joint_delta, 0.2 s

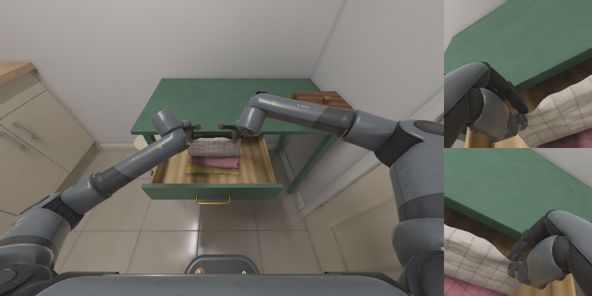R joints 70 54 -70 99 -130 64 -103, 598 -58 806, 3 14 -99, 99 -12 2, 0, tips 17 40 123, 24 54 124, 6 45 64, -14 43 57. L joints 31 46 -41 115 25 -77 66, 599 140 806, 4 -13 -99, -99 -12 -3, 0, tips 16 -40 123, 24 -54 124, 6 -45 63, -14 -43 56. Torso joints 532. Base. Head 0 49. Camera 128 0 1284, 66 0 -75, 0 -100 0

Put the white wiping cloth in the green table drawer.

R493499495505490497509500t501505499i500495498m500500500r500500500 L488500495502488508504500t503489496i499511495m500500500r500500500 B500500500 E500500
